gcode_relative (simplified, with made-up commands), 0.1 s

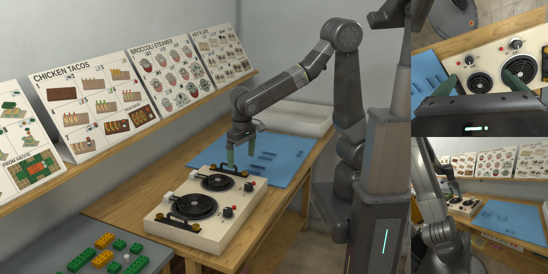R 47 427 210, 1 1 -100, -71 70 0, 110. Base. Camera -1191 588 830, 92 -3 -39, -4 -100 -3

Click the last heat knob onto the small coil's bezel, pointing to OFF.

G91 G1 X-0.3 Y0.3 Z0.0
